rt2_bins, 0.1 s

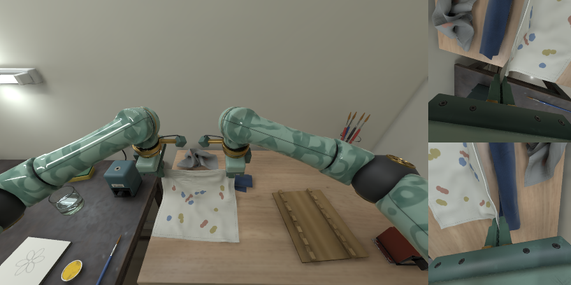R 545 -55 924, 20 0 -98, 98 -1 20, 2. L 549 173 923, 21 0 -98, -98 0 -21, 2. Base. Head 0 36. Camera 188 0 1308, 81 0 -59, 0 -100 0

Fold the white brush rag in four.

0 131 128 125 128 128 128 248 131 128 125 128 128 128 248 128 128 128 128 128
